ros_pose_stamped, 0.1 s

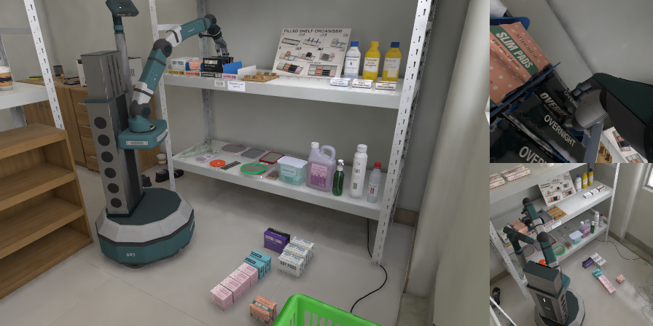R 453 446 1034, 11 -19 -97, 42 90 -13, 30, tips 15 24 124, 21 69 126, 4 70 125. Base. Camera 683 -1653 1253, -4 92 -40, 100 4 -1
pose: {position: {x: 0.4534, y: 0.4460, z: 1.0341}, orientation: {x: 0.210, y: 0.971, z: -0.083, w: 0.076}}
gripper: {position: 0.0305}
thumb: {thumb_x: 0.0151, thumb_y: 0.0241, thumb_z: 0.1243}
index: {index_x: 0.0214, index_y: 0.0693, index_z: 0.1255}
middle: {middle_x: 0.0043, middle_y: 0.0698, middle_z: 0.1255}
base: {forward: 0.0000, left: 0.0000, turn_left: 0.000}

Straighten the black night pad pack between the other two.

pose: {position: {x: 0.4525, y: 0.4440, z: 1.0340}, orientation: {x: 0.210, y: 0.971, z: -0.083, w: 0.075}}
gripper: {position: 0.0244}
thumb: {thumb_x: 0.0151, thumb_y: 0.0262, thumb_z: 0.1243}
index: {index_x: 0.0214, index_y: 0.0663, index_z: 0.1256}
middle: {middle_x: 0.0043, middle_y: 0.0669, middle_z: 0.1255}
